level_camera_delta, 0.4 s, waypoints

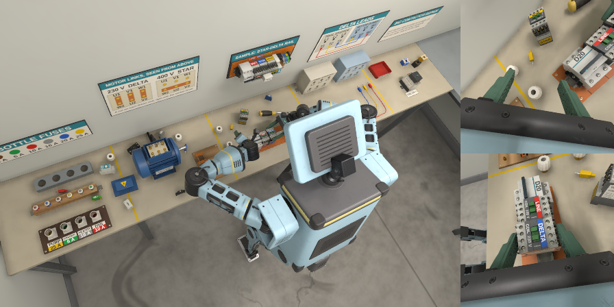R 442 1480 786, -64 70 -31, -43 0 90, 64. L 263 1426 722, -8 71 69, 78 48 -40, 75. Base. Camera 1560, 13 91 40, 99 -14 0

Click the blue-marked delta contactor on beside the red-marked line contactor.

R498506500500500500489 L500500500500500500500 B500500500
